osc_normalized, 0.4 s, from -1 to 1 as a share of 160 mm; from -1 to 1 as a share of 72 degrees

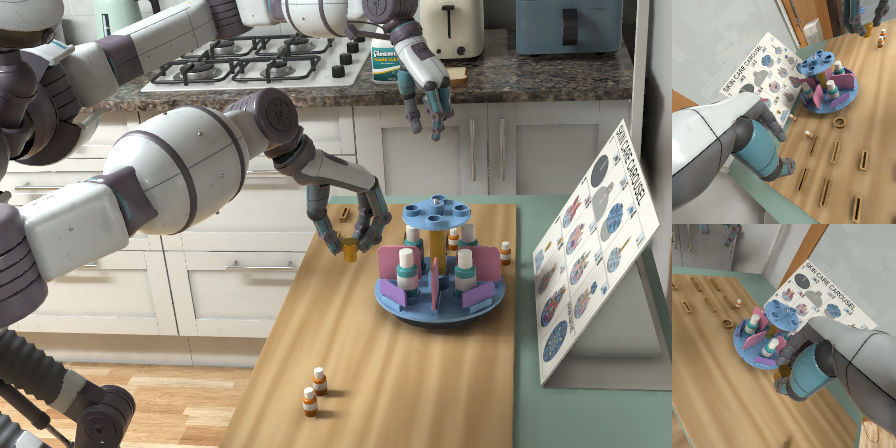R 719 -111 187, 1 2 -100, 89 45 1, 20, tips 21 38 153, 34 78 155, 8 79 154. L 809 306 217, 0 0 -100, -70 71 0, 19, tips 22 -30 153, 23 -86 155, 9 -54 93. Base. Camera 963 -1377 821, -18 89 -42, 98 16 -8

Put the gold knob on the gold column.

[0.356, 0.334, 0.272, 0.008, -0.005, 0.074, 0.91, 0.000, 0.000, 0.000, 0.000, 0.000, 0.000, 0.000, 0.000, 0.000, 0.000, 0.000, 0.000, 0.000, 0.000, 0.000, 0.67, 0.000, 0.000, 0.000, 0.000, 0.000, 0.000, 0.000, 0.000, 0.000, 0.000, 0.000, 0.000]
